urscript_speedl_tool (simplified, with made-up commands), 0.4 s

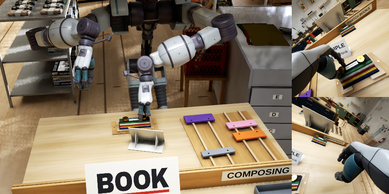R -281 747 1419, 0 100 -1, -28 -1 -96, 42, tips 21 27 154, 34 89 155, 9 89 155. L -24 948 1449, 0 100 0, -12 0 99, 0, tips 4 -44 153, 40 -73 155, 9 -55 87. Base. Camera 1022, -1 50 86, 100 2 0

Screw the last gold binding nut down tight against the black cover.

right: speedl(in_tool([0.000, 0.000, 0.000, 0.00, 0.00, 0.00]), a=5)
right: rq_move(165)
right: set_thumb([0.000, 0.000, 0.000])
right: set_index([0.000, 0.000, 0.000])
right: set_middle([0.000, 0.000, 0.000])
left: speedl(in_tool([0.000, 0.000, 0.000, 0.00, 0.00, 0.00]), a=5)
left: rq_move(221)
left: set_thumb([0.046, 0.024, 0.000])
left: set_index([-0.044, -0.021, 0.000])
left: set_middle([0.000, 0.000, 0.000])
set_base([0.000, 0.000, 0.000])
